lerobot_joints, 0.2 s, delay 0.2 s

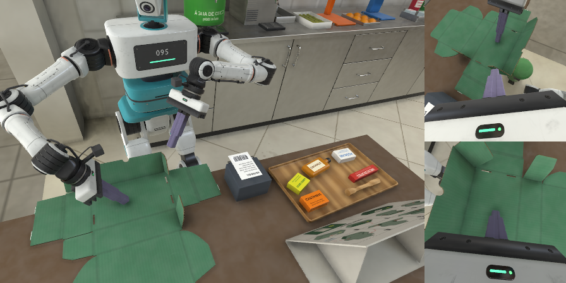R joints 67 59 -67 83 -74 77 -66, 516 -274 819, 6 51 -86, 100 -10 2, 0. L joints 83 20 -73 107 -103 74 23, 452 -83 935, 24 -50 -83, -88 -47 3, 0. Torso joints 270. Base. Camera 1042 -279 1502, -64 38 -67, 46 89 6
{"right_j1.pos": 67.5, "right_j2.pos": 59.0, "right_j3.pos": -67.1, "right_j4.pos": 83.2, "right_j5.pos": -74.3, "right_j6.pos": 77.5, "right_j7.pos": -65.6, "right_grip.pos": 0, "left_j1.pos": 83.4, "left_j2.pos": 20.4, "left_j3.pos": -72.7, "left_j4.pos": 106.5, "left_j5.pos": -103.3, "left_j6.pos": 74.5, "left_j7.pos": 23.4, "left_grip.pos": 0, "t1.pos": 270.3, "forward.pos": 0.0, "left.pos": 0.0, "turn_left.pos": 0.0}

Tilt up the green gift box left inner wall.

{"right_j1.pos": 66.9, "right_j2.pos": 58.6, "right_j3.pos": -67.7, "right_j4.pos": 82.7, "right_j5.pos": -74.8, "right_j6.pos": 77.5, "right_j7.pos": -65.7, "right_grip.pos": 0, "left_j1.pos": 57.8, "left_j2.pos": 50.5, "left_j3.pos": -67.1, "left_j4.pos": 125.8, "left_j5.pos": -107.9, "left_j6.pos": 45.0, "left_j7.pos": -0.1, "left_grip.pos": 0, "t1.pos": 269.8, "forward.pos": 0.0, "left.pos": 0.0, "turn_left.pos": 0.0}
